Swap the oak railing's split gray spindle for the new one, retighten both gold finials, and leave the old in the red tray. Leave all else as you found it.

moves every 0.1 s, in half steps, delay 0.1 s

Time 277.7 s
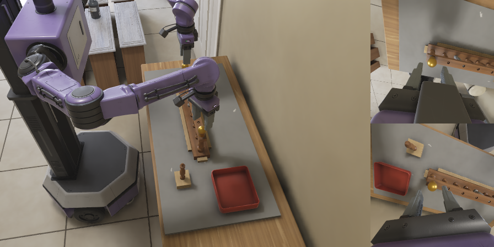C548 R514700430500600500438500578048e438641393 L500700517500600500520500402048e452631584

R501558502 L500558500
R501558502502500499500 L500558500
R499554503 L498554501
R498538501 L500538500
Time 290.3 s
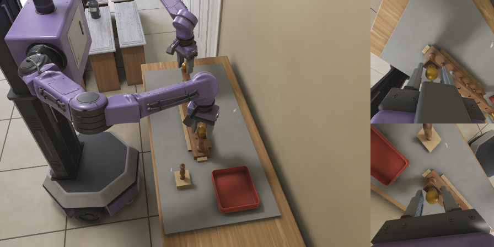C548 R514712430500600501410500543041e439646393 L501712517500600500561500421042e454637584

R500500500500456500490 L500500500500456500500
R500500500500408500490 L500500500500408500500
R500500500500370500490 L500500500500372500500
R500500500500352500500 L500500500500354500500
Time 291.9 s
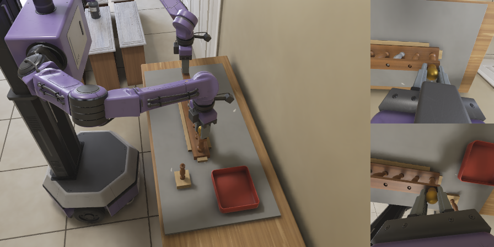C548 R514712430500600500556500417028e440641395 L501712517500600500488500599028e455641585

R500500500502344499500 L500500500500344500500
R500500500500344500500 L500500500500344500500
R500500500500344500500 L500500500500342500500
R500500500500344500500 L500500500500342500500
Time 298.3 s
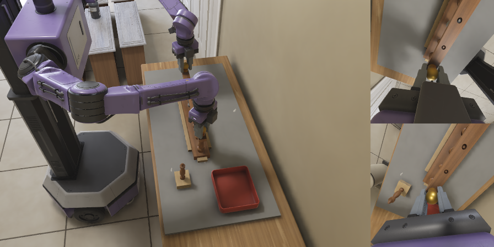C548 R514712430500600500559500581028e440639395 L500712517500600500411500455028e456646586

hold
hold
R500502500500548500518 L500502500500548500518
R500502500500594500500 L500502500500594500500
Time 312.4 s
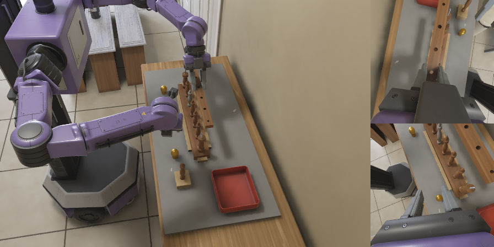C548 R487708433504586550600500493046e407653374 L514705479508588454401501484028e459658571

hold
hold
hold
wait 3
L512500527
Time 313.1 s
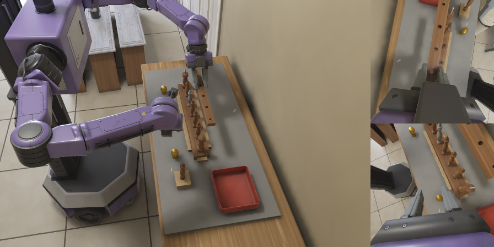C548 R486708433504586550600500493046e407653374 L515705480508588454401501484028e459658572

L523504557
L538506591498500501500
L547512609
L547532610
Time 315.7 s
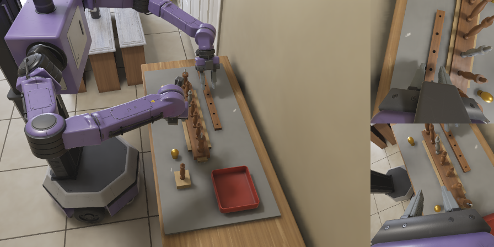C548 R492706446503587550600500493046e416649377 L525727505508588453401500484036e456670583

R549484621 L465382487
R545492622 L443400491
R541508621 L417442505
R535520619 L397480517
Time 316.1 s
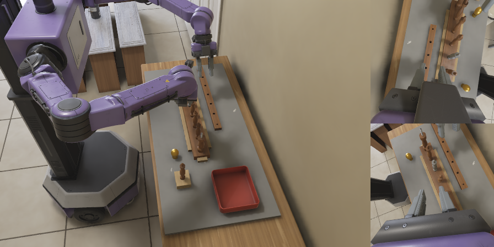C548 R500704464503587550600501493035e430644386 L520709504508588453401500484036e456661588

R527530601 L399508522
R520530578 L417518522
R512522551 L442516515
R507514530 L463512509
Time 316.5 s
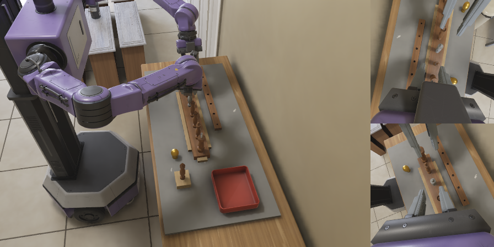C548 R504708480503587550600501493035e441643395 L505709507508588453401501484036e452660599

R504506516 L480506503
L490504502
hold
hold
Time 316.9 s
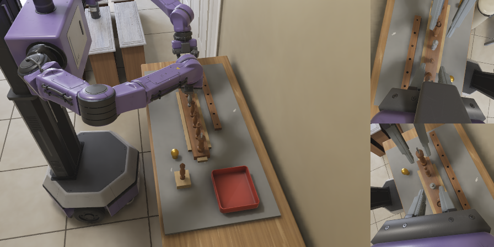C548 R504709483503587550600500493035e444644398 L502710508508588453401500484036e450661602

hold
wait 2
R501516508 L502516493
R502532516 L503532484
R501548525 L504548475
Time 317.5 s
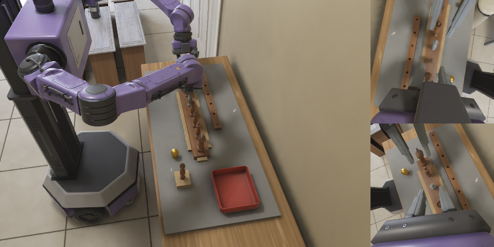C548 R504710483503586550600500493035e444644398 L502711507508588453401500484036e450661602

R502552529 L505554473
R503554531499498498500 L504554471
R504548528 L504550475
R501536521 L502536482
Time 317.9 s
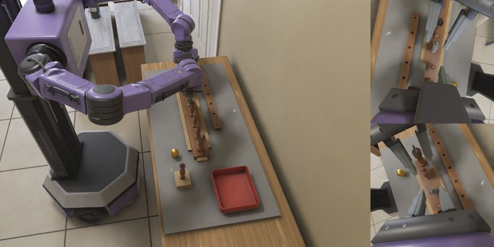C548 R505718488503587550600500494035e447647401 L503719503507588453401500484036e451664599

L501522491
L500508496500500500500
R498500501500500500465 L499502498500500500464
hold
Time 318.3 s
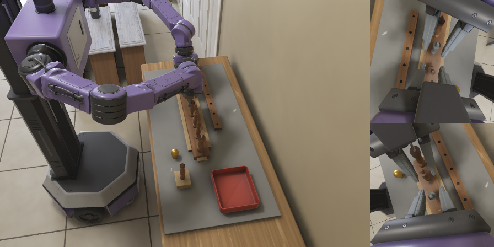C548 R505722490503587550600500494033e449649403 L503723501507588453401500484036e452666597

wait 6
R500498500
hold
hold
R500498500500504500500 L500506500
R500498500500508500500 L500514500
R500496500500516500500 L500518500
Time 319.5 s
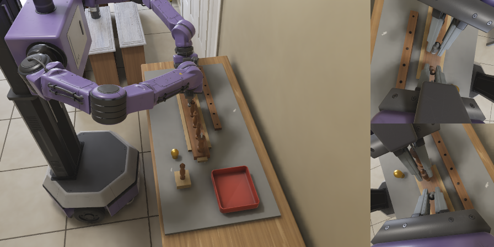C548 R505722490503587550600500494016e449649403 L503723501507588453401500484017e452667596

R502494499500522500500 L500522500
R502488499501526502500 L500524500503500501500
R502484499501528502500
R502478499503528501500
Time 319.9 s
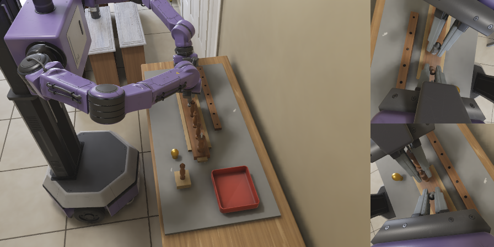C548 R505722490508587549599499486016e448648403 L503723501508588452401500484017e452667597

R504472499502526499500 L498520501
R502468499502524499500
R504462499500520500500
R501456497
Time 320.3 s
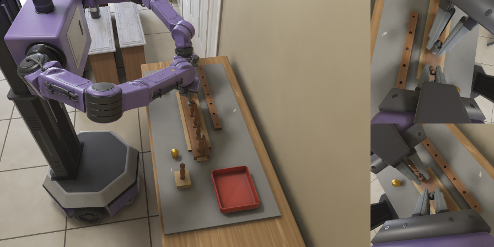C548 R505718490516586548595499470016e447645401 L503723501508588453401500484017e452667597

R502462499
hold
hold
R502498499
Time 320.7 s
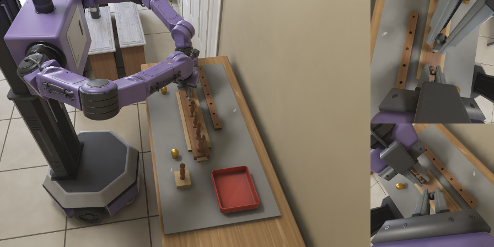C548 R505712489518587547594499465016e445642401 L503723501508588453401501484017e452667597

hold
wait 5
R504504500
R506504500
hold
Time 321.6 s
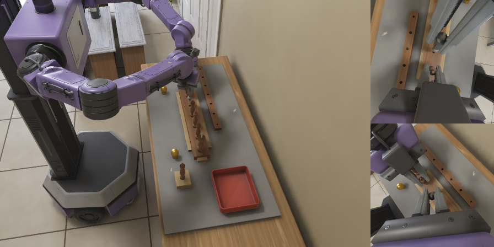C548 R505712489518587547594500465016e445642401 L503723501508588453401501484017e452667597

hold
hold
R523480498
R546456492500502500500
R569438468499510503500
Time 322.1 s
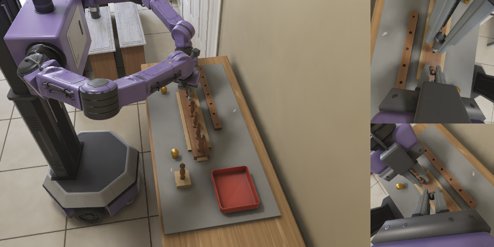C548 R506712489518587547594500465016e445642401 L503723501508588453401501484017e452667597

R578434441500520504500
R570450406498536507500
R555472377497548510500
R544488358496556512500
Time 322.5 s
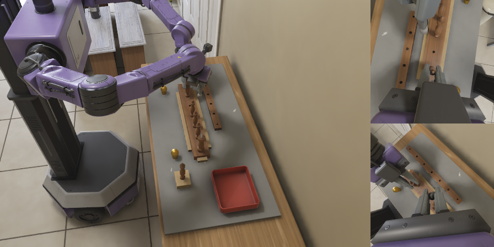C548 R516702482520587545590501457016e445639401 L503723501508588453401501484017e452667596

R539496351494558513500
R536498348495560515500
R536502348495560515500
R534504349495562515500
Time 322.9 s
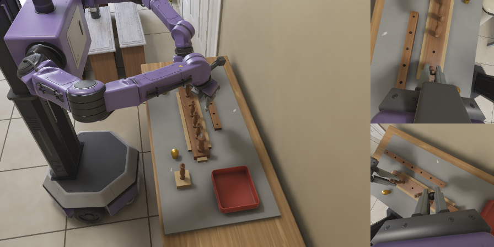C548 R523700460527590536573505432016e439638395 L503723501508588453401501484017e452667597

R533506347495564515500
R533510347493570515500
R531518348494576517500
R529528348492584518500
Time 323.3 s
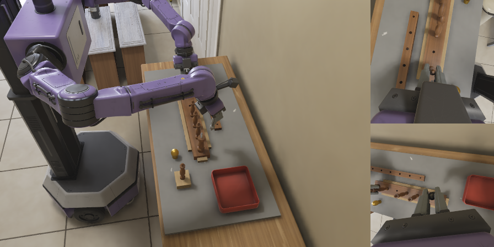C548 R528700436530592524545508411016e435638391 L503723501508588453401501484017e452667597

R529536348492590520500
R528544351491596521500
R526550356491598522500
R520548375491590521500
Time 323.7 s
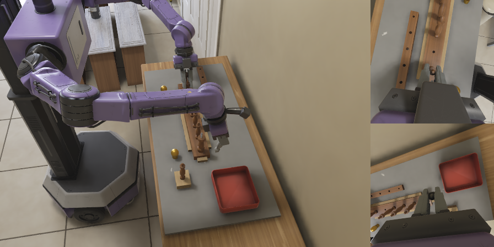C548 R532705413527596507499508400016e436638392 L503723501508588453401501484017e452667597

R516540398491576516500
R513528431493554511500
R509520456496534508500
hold
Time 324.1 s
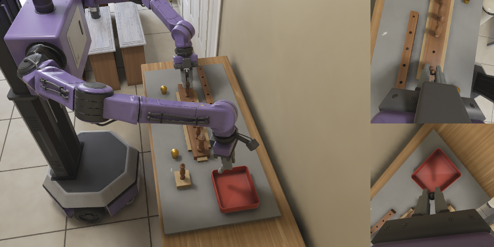C548 R534711395517598493457502410016e443641398 L503723501508588453401501484017e452667597

hold
hold
R502502499
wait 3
R499528503
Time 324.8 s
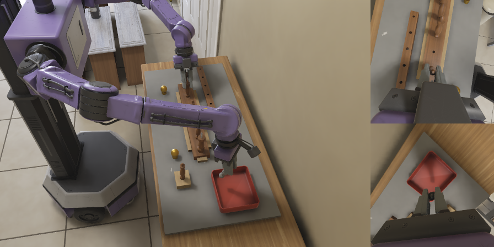C548 R535713392515599492450500413016e445642399 L503723501508588453401501484017e452667596

R496552506498498501500
R494568507
R500566504499498498500
R515556494497498492500
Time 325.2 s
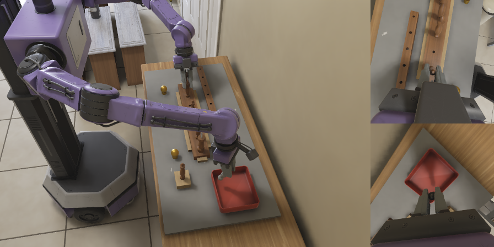C548 R534718393515599491451500413016e445644399 L503723501508588453401501484017e452667596

R532546484493500488500
R548542474489500481500
R555544471485500476500
R554554472483500470500
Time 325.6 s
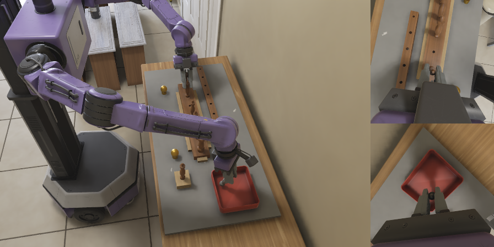C548 R537725392519598490451500413017e446649400 L503723501508588453401501484017e452667596

R550562473482500468500
R540564477482500468500
R534556483484500469500
R522542490488498479500
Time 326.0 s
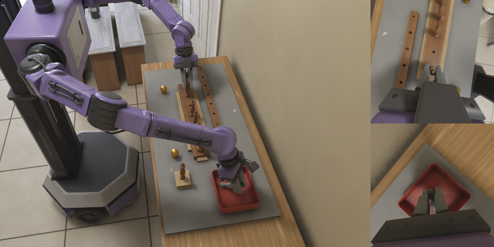C548 R544732387533592481451500413017e448654401 L503723501508588453401501484017e452667597

R513524495493498488519
hold
hold
hold
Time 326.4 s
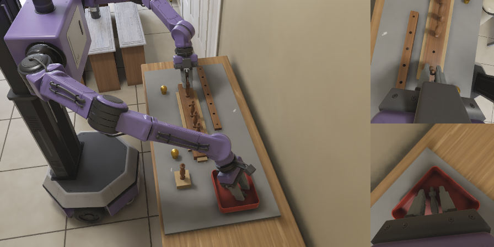C548 R548738386543587476451500413036e448656401 L503723501508588453401501484017e452667597

hold
hold
R501476502
R495448504500498500504
R484416508500482500500
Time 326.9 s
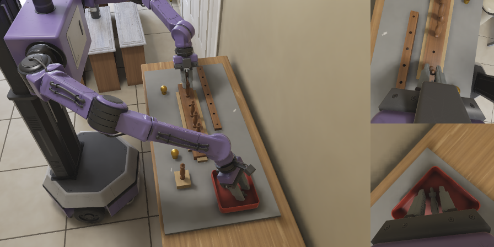C548 R548738386544587475451500413036e447656401 L503723501508588453401501484017e452667597

R469400514500460500500
R451402518500434500500
R436412524501414502500
R421424529501402502500
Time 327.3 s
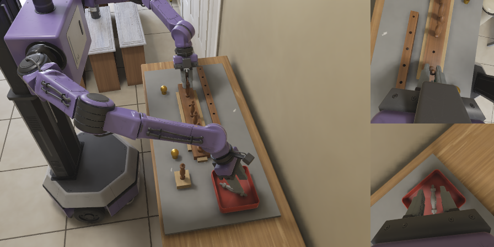C548 R545726387546586480461499408040e439647393 L503723501508588453401501484017e452667596

R412430533501396502500
R397440534502402499500
R385454534502414499500
R374474534502438499500
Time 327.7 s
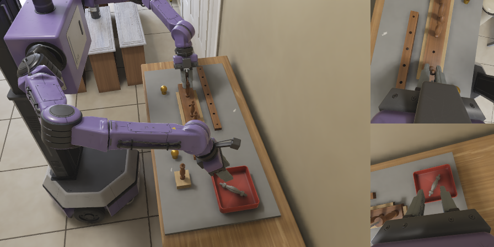C548 R532713391549587504510499401040e422646380 L503723501508588453401501484017e452667597

R371492533503458501500
R369508531
R374516529
R390518526501496502500
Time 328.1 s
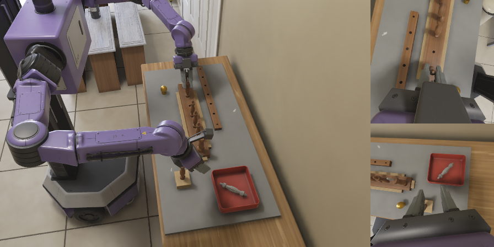C548 R513709395546586521542499409040e403654373 L503723501508588453401501484017e452667597

R410516521
R437512515
R460510508
hold
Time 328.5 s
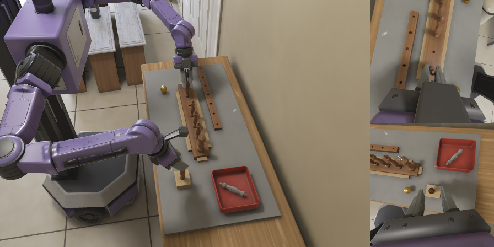C548 R495711400545586522545499411040e388665372 L503723501508588453401501484017e452667597

R492506501
hold
hold
hold
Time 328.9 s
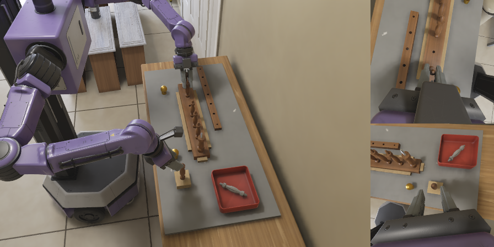C548 R492712400545587522545500411040e385667372 L503723501508588453401501484017e452667597

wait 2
R512520504
R522538507
R531554508
R533560509
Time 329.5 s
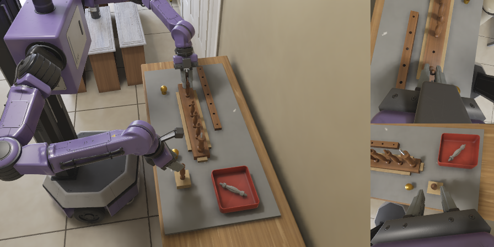C548 R493714400545587522545500411040e387666372 L503723501508588453401501484017e452667596

R535562508
R531558510
R524542506
R514526503
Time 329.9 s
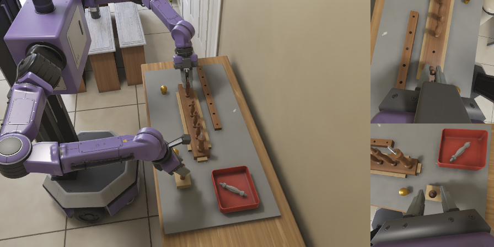C548 R498723402544587522545500411040e393662372 L503723501508588453401501484017e452667597

hold
R503506501500500500460
hold
hold
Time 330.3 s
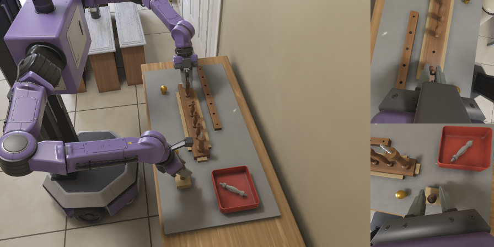C548 R499726402545587522545500411035e396660372 L503723501508588453401501484017e452667597

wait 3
R502492499
R502480499
R502462499
R503450501
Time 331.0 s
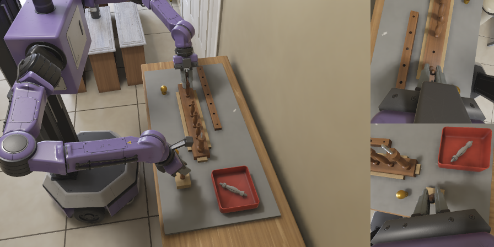C548 R500725402545587522545500411017e395660372 L503723501508588453401501484017e452667597

R503458501
R504474500
hold
hold
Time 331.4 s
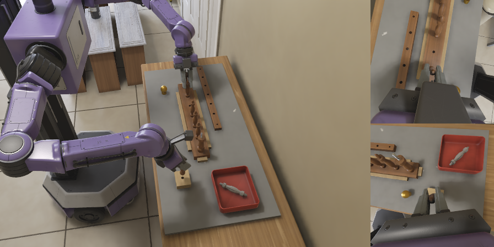C548 R499719403545587522545500411017e394661372 L503723501508588453401501484017e452667596

R502500499
hold
R503496501500498500500
R503474508500496500500
R504452518500492500500
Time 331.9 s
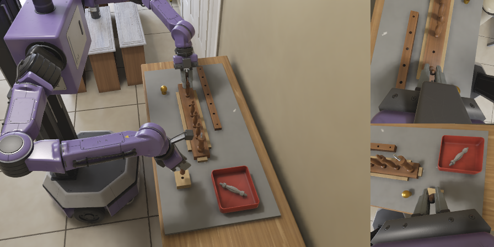C548 R500718402545587523545500411017e394661372 L503723501508588453401501484017e452667597

R507440548500480500500
R511442581500468500500
R511450611501458502500
R510458626501454502500
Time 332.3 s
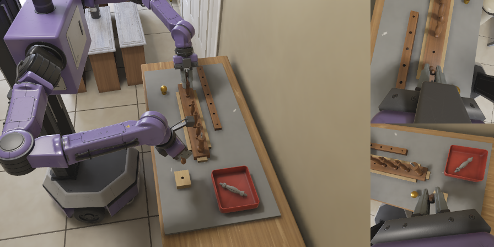C548 R500709410542587527555499416017e396659372 L503723501508588453401501484017e452667597

R505468635501456502500
R500478639500458500500
R493490641502464499500
R489498643502468499500
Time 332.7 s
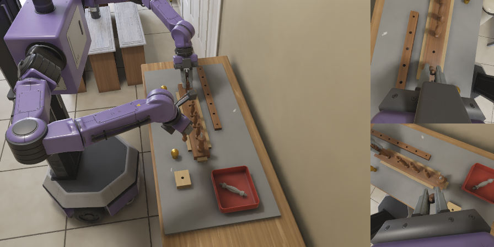C548 R501704431534587536573500432017e406650374 L503723501508588453401501484017e452667597

R485504644502474499500
R483506645500474500500
R482506643500476500500
R482508643503476501500
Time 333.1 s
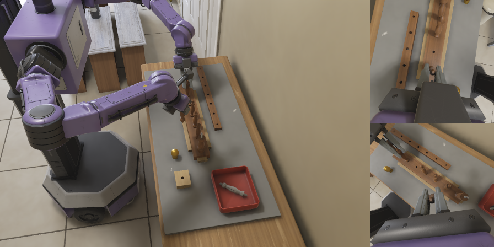C548 R498704453529587540582499443017e417643378 L503723501508588453401501484017e452667597

R484508642503476501500
R491514642503476501500
R509524633502480499500
R534540620502484499500
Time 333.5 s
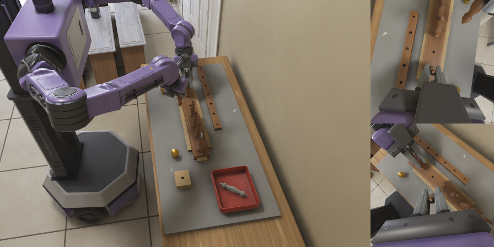C548 R496705475522587544589500454017e430637387 L503723501508588453401501484017e452667597

R556554592502490499500
R567562565
R554562537
R536556517
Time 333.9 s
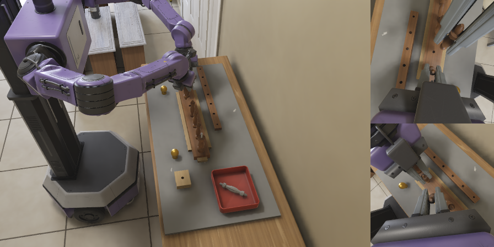C548 R503713489519587545592500460017e443637400 L503723501508588453401501484017e452667596

R519542506
R509530501
hold
hold
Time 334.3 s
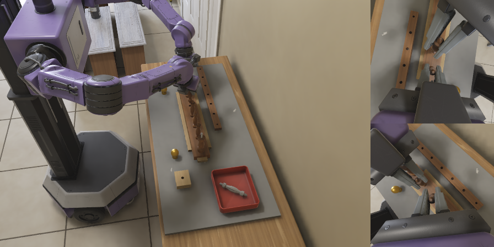C548 R506719491520587546592500460017e447641404 L503723501508588453401501484017e452667597

R504504499
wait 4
R502508499
R502514499
R502520499500498500500
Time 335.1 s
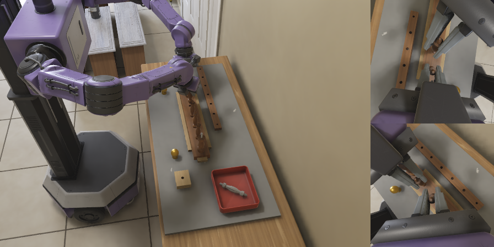C548 R506720491520587546592500460017e448641404 L503723501508588453401501484017e452667596

R502522499500494500500
R502520499500488500500
R500518500500482500500
R500518500500476500500
